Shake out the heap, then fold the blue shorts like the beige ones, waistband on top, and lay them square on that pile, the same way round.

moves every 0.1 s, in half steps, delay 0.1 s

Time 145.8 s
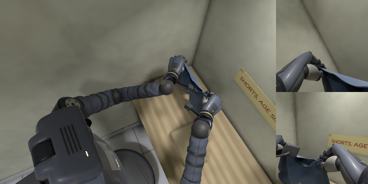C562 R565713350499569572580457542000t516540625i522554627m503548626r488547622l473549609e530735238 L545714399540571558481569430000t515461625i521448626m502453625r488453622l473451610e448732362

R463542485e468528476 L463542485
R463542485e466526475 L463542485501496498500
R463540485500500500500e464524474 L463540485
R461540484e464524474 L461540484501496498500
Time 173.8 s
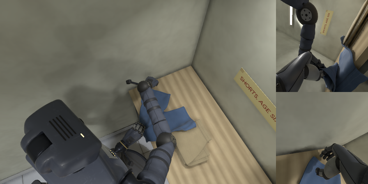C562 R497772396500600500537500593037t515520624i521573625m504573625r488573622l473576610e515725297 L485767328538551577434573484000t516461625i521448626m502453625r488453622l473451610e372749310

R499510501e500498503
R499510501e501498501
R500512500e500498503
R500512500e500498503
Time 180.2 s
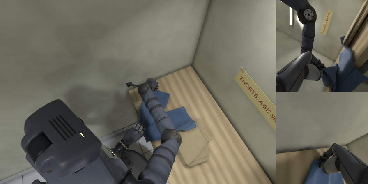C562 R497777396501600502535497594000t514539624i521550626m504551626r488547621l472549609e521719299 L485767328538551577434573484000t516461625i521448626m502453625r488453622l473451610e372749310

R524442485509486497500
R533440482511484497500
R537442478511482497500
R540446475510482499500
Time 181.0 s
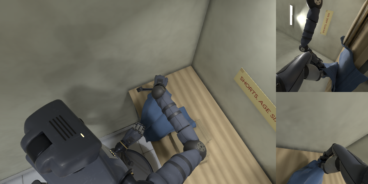C562 R512753388503598518512482598000t514539624i521550626m504551625r488547621l472549609e545713284 L485767328538551577434573484000t516461625i521448626m502453625r488453622l473451610e372749310

R553460460508476500500
R552466456508476500500
R549472456507476502500
R546480456507474502500
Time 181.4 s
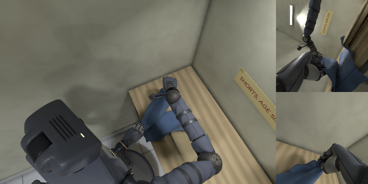C562 R522745380499597525495475597000t514539624i521550626m504551625r488547621l472549609e556707271 L485767328538551577434573484000t516461625i521448626m502453625r488453622l473451610e372749310

R544488453507474502500
R542492451506474503500
R541492453504474502500
R541496453504476502500
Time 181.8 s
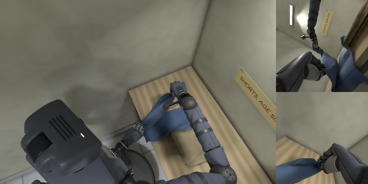C562 R531741370493595529477470593000t514539624i521550626m504551625r488547621l472549609e564700258 L485767328539551577434573485000t516461625i521448626m502453625r488453622l473451610e372749310

R539498451506476503500
R538500450506474503500
R537506446506474503500
R534514446506474503500
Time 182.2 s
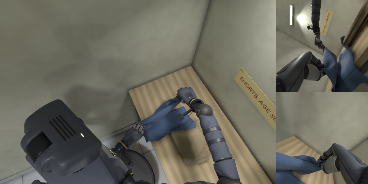C562 R539741360486594531461466586000t514539624i521550626m504551625r488547621l472549609e566698247 L485767328539551577434573485000t516461625i521448626m502453625r488453622l473451610e372749310

R532522447504474504500
R532526453504476504500
R529526458504480504500
R522524468503484503500
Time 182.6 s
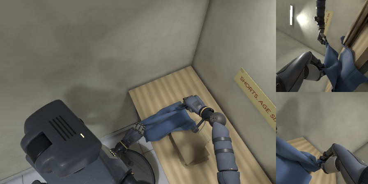C562 R546744349478592532447462576000t514539624i521550626m504551625r488547621l472549609e565702239 L485767328539551577434573485000t516461625i521448626m502453625r488453622l473451610e372749310

R516518476501488501500
R507510487
hold
R500500500500500500500
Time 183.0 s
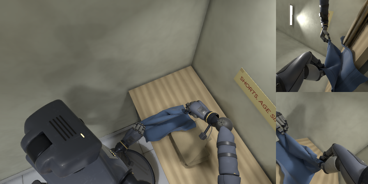C562 R549748343474591532442459570000t514539624i521550626m504551625r488547621l472549609e564705236 L485767328539551577434573485000t516461625i521448626m502453625r488453622l473451610e372749310

hold
hold
hold
hold
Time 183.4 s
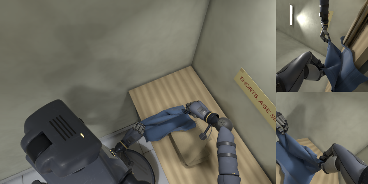C562 R549748343474591532442459570000t514539624i521550626m504551625r488547621l472549609e564705236 L485767328539551577434573485000t516461625i521448626m502453625r488453622l473451610e372749310

hold
hold
R503502497 L499500499503502503500
R506504494500498500500 L500500497504504507500
R507506490500496500500 L502500496505508511500
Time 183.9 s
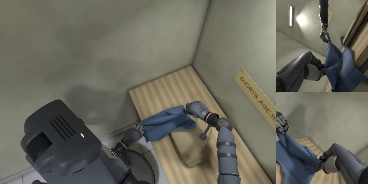C562 R549748343474591531441459570000t514539624i521550626m504551625r488547621l472549609e564705236 L485767328539551577432572486000t516461625i521448626m502453625r488453622l473451610e372749310

R506508489500494500500 L500500494508510514500
R507510485501494501500 L500502492511512517500
R506510483501494501500 L502504490514514520500
R509512483501494501500 L502502490514516520500
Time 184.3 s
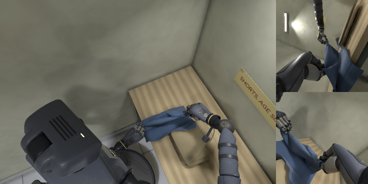C562 R550750340472591531439458567000t514539624i521550626m504551625r488547621l472549609e563706236 L486767327539550578424565496000t516461625i521448626m502453625r488453622l473451610e371749311

R509512483501492501500 L500502492512516522500
R507514485500492500500 L502504493512514522500
R507516485500492500500 L503504492514514520500
R506514486501492501500e501498501 L503506492514516520500
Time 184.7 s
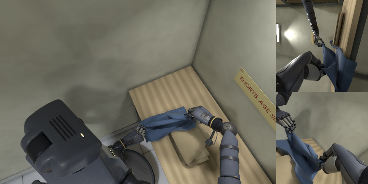C562 R552753337470591530436458564000t514539624i521550626m504551625r488547621l472549609e563707235 L486768325540548578415552511000t516461625i521448626m502453625r488453622l473451610e369748313

R506514486501494501500e501500501 L502506490512516522500
R507514487500494500500 L503504492512514522500
R506518486500492500500 L503506492512514522500
R505516487501492501500 L503506492512516522500
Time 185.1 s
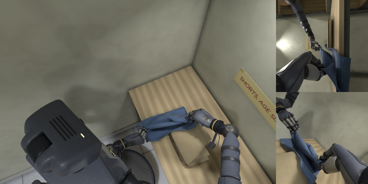C562 R553756334468590529433457560000t514539624i521550626m504551625r488547621l472549609e563707235 L487769323541547578410536525000t516461625i521448626m502453625r488453622l473451610e368748315

R506516489500494500500 L503508492512516522500
R504516490500494500500 L504510493514516520500
R503518489500494500500 L503510492514516520500
R503520489500494500500 L503512492512514522500
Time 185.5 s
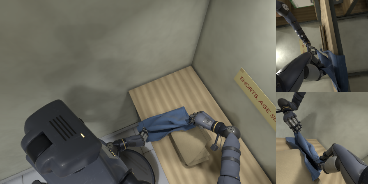C562 R554760331466590528430456556000t514539624i521550626m504551625r488547621l472549609e562709236 L488771322543546578410519538000t516461625i521448626m502453625r488453622l473451610e369748318

R503520489500494500500 L504514493512514522500
R503518492 L504512493511514520500
R502516493499496499500 L503512494510512516500
R502512496499496499500 L502510496507508513500
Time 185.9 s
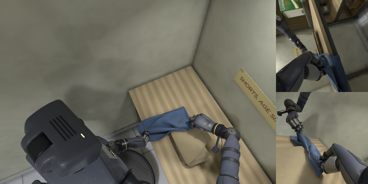C562 R555764329465590527428456554000t514539624i521550626m504551625r488547621l472549609e561711237 L489774320544545578412502548000t516460625i521448626m502454625r488453622l473451610e372748322

R502508496500496500500 L500508497504506510500
L500502497
hold
R500500500
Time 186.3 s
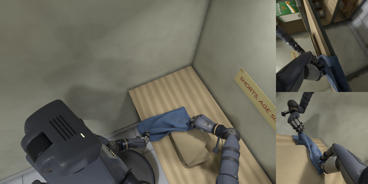C562 R555766328465590526427456552000t514539624i521550626m504551625r488547621l472549609e561711238 L489775319544545577414496551000t516460625i521448626m502454625r488453622l473451610e374748324

hold
Rm501490495 Lt503464481
R504500499t504523489i499488494m500497497r499506501l499505501 L503498497t502476488i499514494m502502497r499493501l499495500
R510500496t502502497i500506499m500509499r499513501l498513501 L503498494t500499498i500495499m501487501r498484501l497484501
R511500495t501486500i499517500m499513499r500517500l499520501 L504498490t498517500i499484500m500480501r499474501l499479500
R511500495t501482501i500519500m500518500r500519501l501518499 L505498485t498520500i499481499m501477501r500484499
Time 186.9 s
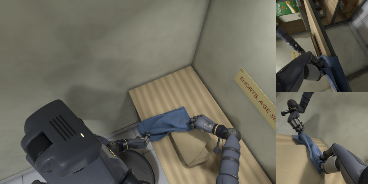C562 R556766328465590525427456553000t515541623i523551625m504553625r487552622l471554610e561711238 L489775319544545577414496551000t517460624i523446626m503450625r487447623l472446610e374749324

R510498493t500481502i499517500m500513501r501512499 L505496479t498520501i498482499m501483500r502492498l501491499
R510494493t500492501i500507500m500507501l501505499 L503494477t500508500i500492499m501492499r501496499l501493499
R513492493500502500500t500498500 L499494479i500499500
R519488493500504500500t500501500i500499500r500501500 L496496479t500499500e502502490
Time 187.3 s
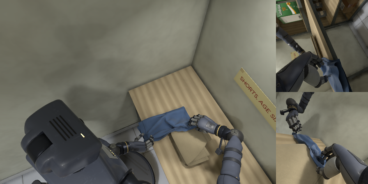C562 R558765327465590526427456552033t515522624i521571625m504570625r488570622l472571609e561711238 L490774315544545577414496551038t515480624i521426625m504427625r487430621l472429609e375749321

R526482492499510499500 L491494479499498496500t500499500e495500489
R533476491499514499500 L485492478496494493500
R538470488499520499500 L474492478492490486500
R539464485499522499500e509472463 L467492479489486480500
